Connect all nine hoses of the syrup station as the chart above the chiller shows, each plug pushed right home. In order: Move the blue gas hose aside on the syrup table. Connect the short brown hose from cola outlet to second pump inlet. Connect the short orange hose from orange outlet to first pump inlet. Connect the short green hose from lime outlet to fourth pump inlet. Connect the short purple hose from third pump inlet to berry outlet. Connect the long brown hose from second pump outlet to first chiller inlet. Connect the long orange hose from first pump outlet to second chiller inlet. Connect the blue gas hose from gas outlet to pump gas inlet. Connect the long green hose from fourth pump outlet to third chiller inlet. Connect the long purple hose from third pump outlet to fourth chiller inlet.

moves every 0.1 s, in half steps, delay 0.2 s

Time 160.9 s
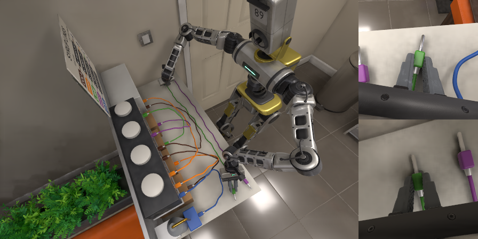C558 R447740482478587545590500543015e496655506 L543739284507577436401500488015e595658296

hold
R504478493 L503476516
R507452483 L505448532
R510432476500498500500 L510428547
R509424474499496498500 L512420555
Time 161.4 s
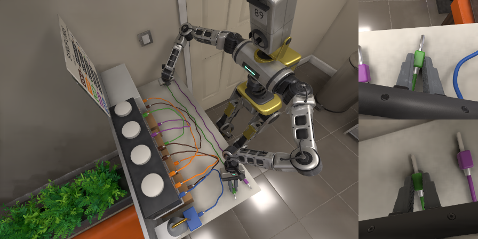C558 R447738481479587545590500543015e496655507 L543737286507577436401500488015e595658296

R505420474499490498500 L510416560
R499418475502484499500 L508416562500500500500e492464502
R492418480502478499500 L497420566499506502500
R486420481501472498500 L480422566499510504500
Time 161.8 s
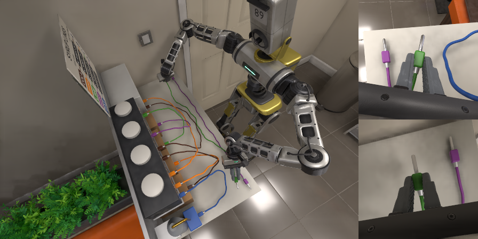C558 R448720475476587543588500548015e498648509 L545718299507577436401499489015e597650295

R485426484501468498500 L461428566500516508500
R482426482502468499500 L444434565500520513500e452456521
R482426482502468499500 L435440563501524516500e452446527
R483426484501468498500 L429442563501526516500e454452528
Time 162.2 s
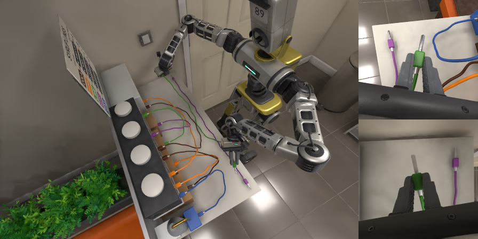C558 R446703471468587538575499566015e500644511 L540702313496577436400494498015e589642298

R483430484501468498500 L427442562501526516500e456464528
R483438484502470499500 L425444562503526518500e462470526
R483450484502470499500 L425444562505528517500e468474524
R484460482502468499500 L425444562505528517500e471476523
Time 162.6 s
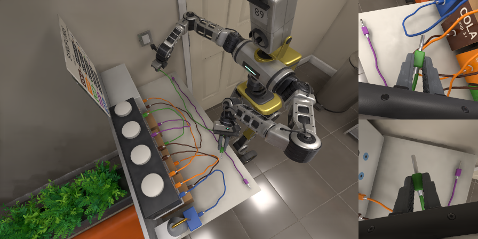C558 R442689468462587532560497580015e501641512 L527691325478575438402484515015e582635303

R484474482502468499500 L423450565505528517500e468480526
R482486482500468500500 L420454566505528517500e468486524
R483498484500468500500 L418462568508530519500e468494524
R483510484502468499500 L417470571510530518500e463508524
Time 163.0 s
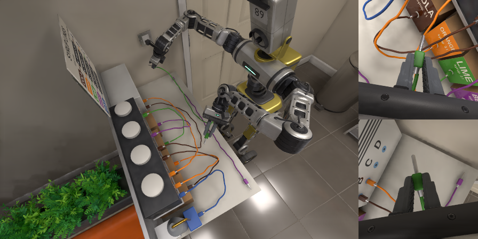C558 R438680464455587522536495593015e502639512 L508678341454573449412469535015e572629310

R483522484502468499500 L415480572510530518500
R482534482502468499500 L413490572511530516500
R483548484502468499500 L414500574511530516500
R483558484501468502500 L414508574513528515500e461524529
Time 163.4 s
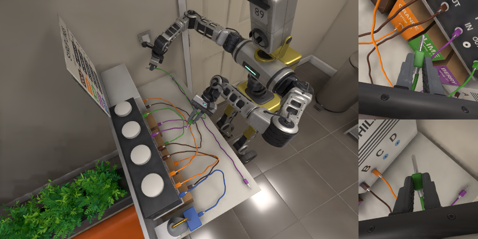C558 R435683460451587511513494599015e502641513 L490672356436569466426456551015e564631316

R484568482501470502500 L415516572512528513500
R484572482502468499500 L417522571512528513500
R482572482502468499500 L417524571514528512500
R483572484500468500500 L417524571514526512500e465538536
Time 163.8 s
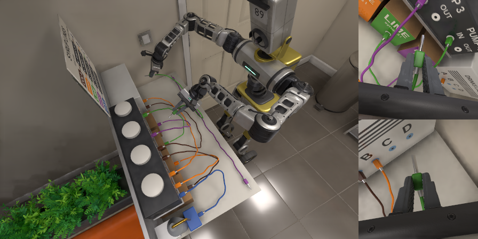C558 R431696456450586501489493599015e502645513 L471673372424564486443445561015e555638323

R483574484501468502500e491512490 L416524569514526511500e465536542
R482572482501470502500 L420524566514526511500e466538546
R472560477500476500500 L423526548513522509500e470540545
R464548477502484499500 L427526528510516505500e474532545
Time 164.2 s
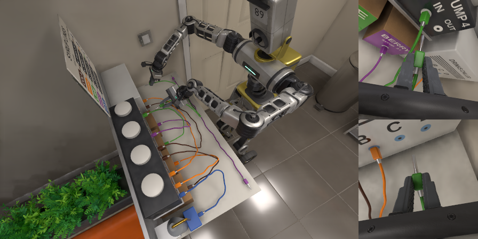C558 R427712453450586490466491594015e500649511 L453678388419558508460435564015e547646332

R462530478 L439522504505510503500
R468518483 L455520489
R480504489 L475512487
hold
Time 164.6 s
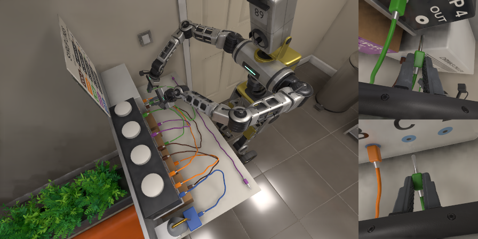C558 R419721448452586485456491590015e494651503 L438683393418554520469430564015e542651341

R500498500
hold
hold
hold
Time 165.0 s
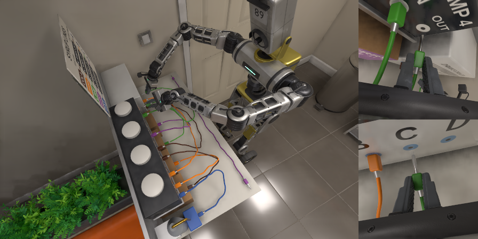C558 R418722447452586485457491590015e494651502 L436684392418554520469430564015e542652341

hold
L499502498
hold
hold
hold
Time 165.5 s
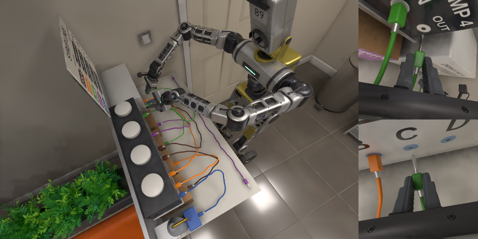C558 R418722447452586486457491590015e494651502 L436684391418554520469430564015e542652341

hold
R495500497500498500500 L493498498502498499500
R489500493 L488496493
R484500490 L483498493502500499500
R481500491 L481498491
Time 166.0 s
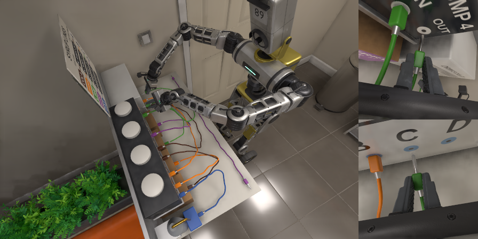C558 R417722447452586485456491589015e494651502 L435684391418554520468429563015e542652342

R478502490498500501500 L480500489501500502500
R480500489 L480500489
R483500491499500502500 L483500491499500502500
R483500491 L480500489
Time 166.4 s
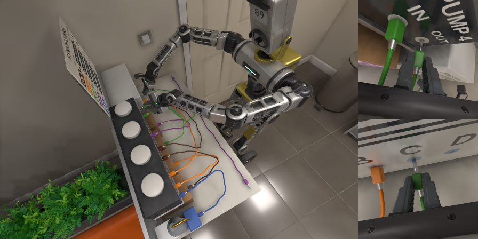C558 R413722445452586484456491589015e492652498 L432684389418554520469429563015e541653344

R481500491 L481500491
R485500492499500502500 L483500491
R483500491 L478500490
R480500489 L475500487
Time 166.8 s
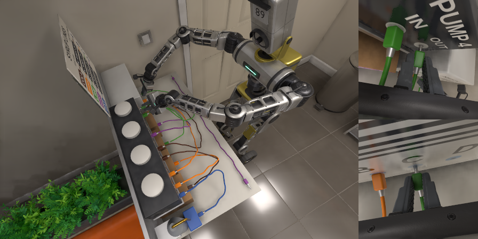C558 R411722444452586485456491589015e490653495 L430684388418554520469429563015e540654347

R478500488 L475500487
R476500489 L480500489
R483500491 L483500491499498502500
R484500490
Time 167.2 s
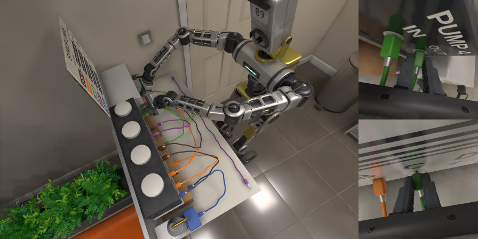C558 R409722442451586485456491589015e489653493 L427684387418554521469429563015e539655350

R485500492 L480500489
hold
hold
R493500496 L490500495
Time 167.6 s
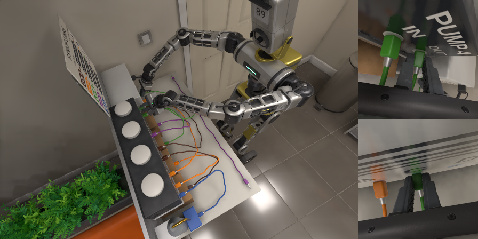C558 R408722442452586485456491589015e489654492 L427684387419555520468429563015e539655351

R498500499 L495498497
L498498499
R498500499499500502512 L498498499499500502512
Le499494498
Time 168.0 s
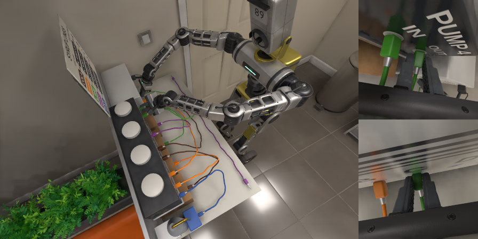C558 R408722442451586484456491589015e489653493 L427684387418554520469429563015e539655349

hold
hold
hold
hold
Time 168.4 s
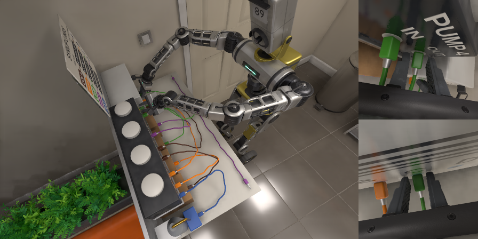C558 R408722442450585484456491590027e489653493 L427684386418553520469429564027e539654349

hold
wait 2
R514474506 L523484493
R531450512500502500500 L550470487500498500500
R546440522500510500500 L573468478498494499500
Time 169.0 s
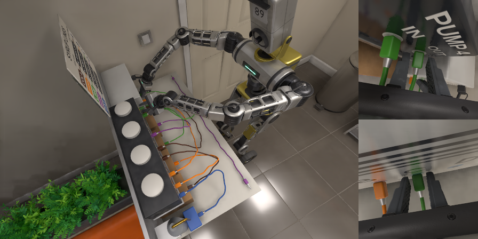C558 R408722442450585484456491590027e490653493 L427684386418553520470429564027e539654349

R555454529500520500500 L584480473497490497500e540462423
R550482535498530499500 L590502465492482494500
R544506535498536499500e516492526 L594522457489474491500
R540516536499538498500 L595532455488470489500
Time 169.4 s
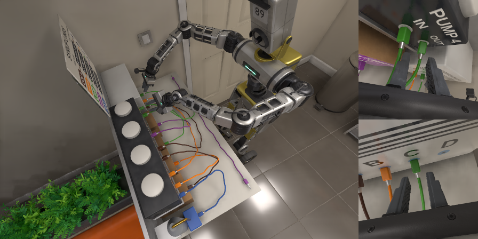C558 R418711447449585489466492594027e496648505 L443678381417555514465431563027e548646330

R540516536498536499500 L596536452488468487500
R542518535498536499500 L596536452490468486500
R542518535498538499500 L596536452490468486500e522490477
R540516536498538499500 L596538452490468486500e518492482
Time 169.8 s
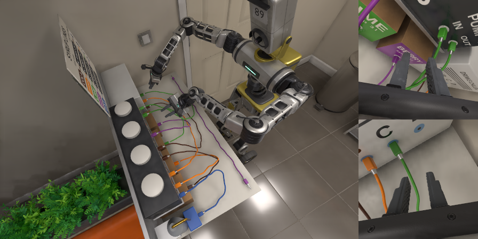C558 R426713454448585500489494599027e498647509 L462684373420560494449439560027e553645323

R540516536498538499500 L596536452489468484500e518492482
R539518534500538500500 L598538452491466484500
R541518533500538500500 L597538448493466483500
R540516536498538501500 L595540446494466481500e518504482
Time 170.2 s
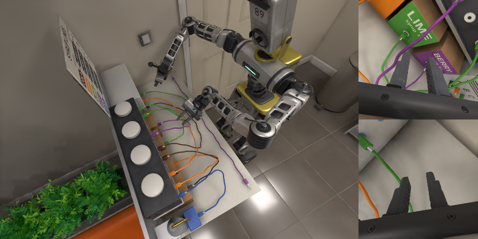C558 R436717463451586515521496598027e501649513 L485692361432567469429450549027e559643317

R540516536498536499500 L594540445494466481500
R540516536498536499500 L593538441495466483500
R539516534498538501500 L590542437497466482500
R541516533498538501500 L587542434499466482500e535516471
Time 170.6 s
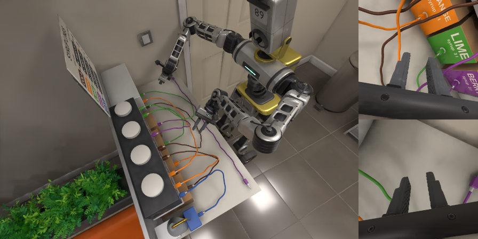C558 R445721471457586526547497588027e503651516 L505700350450572452413461531027e564646312

R541516533498538501500 L584542433499466482500e538514472
R540516536498538501500 L581540430501466481500e545516470
R540516536498536501500 L579542428501468481500
R539516534500536500500 L574542428501468483500
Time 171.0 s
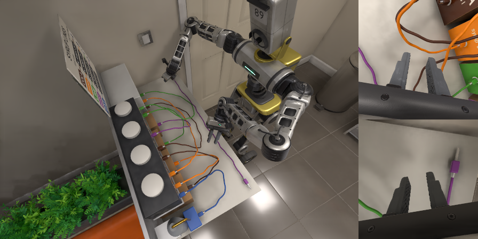C558 R454724478465586536571499571027e506653518 L524709336473577442404473508027e573649305

R538516530500534500500 L572542428503468482500
R531512526498528501500 L572540426506468484500e565512474
R523508520499520502500 L572540426506468484500e566508476
R511504509501510502500 L567538432504470486500e563510481
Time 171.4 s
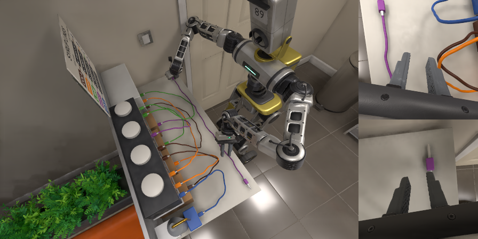C558 R463728485475587543586500550027e508654521 L540718320498580440402486484027e586653298

L563536437507472488500
R500500500 L553530447505478490500
L538522461504484493500
L521510479503490495500
